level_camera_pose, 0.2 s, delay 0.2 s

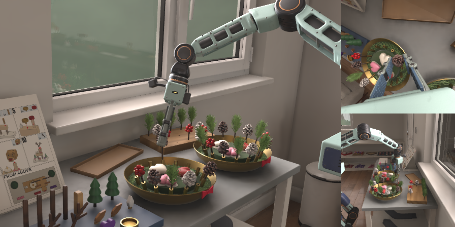R 0 473 1334, -21 94 -28, 3 30 95, 35. Base. Camera 596, 2 28 96, 100 -6 0
R500618583479594472503530595035 B500500500

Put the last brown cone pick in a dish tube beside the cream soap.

R500619583479594472503530595030
